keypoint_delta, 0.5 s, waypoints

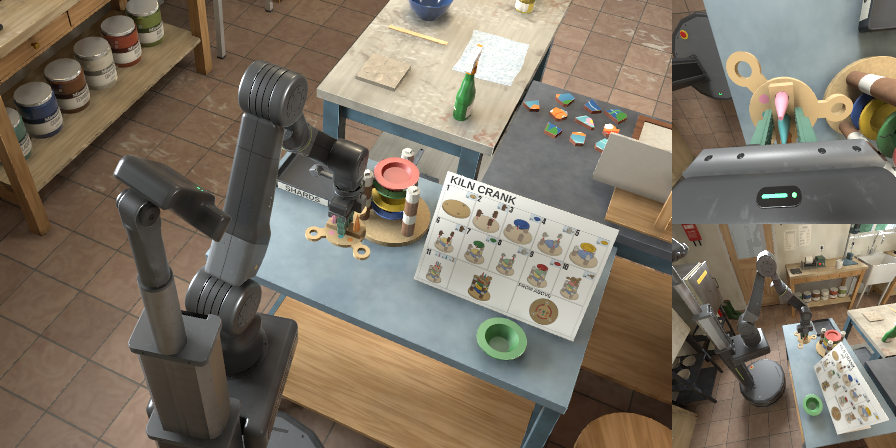R 65 1379 1224, 0 100 0, 43 0 90, 30. Base. Camera 1531, 2 75 66, 100 -3 0

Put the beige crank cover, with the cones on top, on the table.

R469605497512499527486499473 B500500500
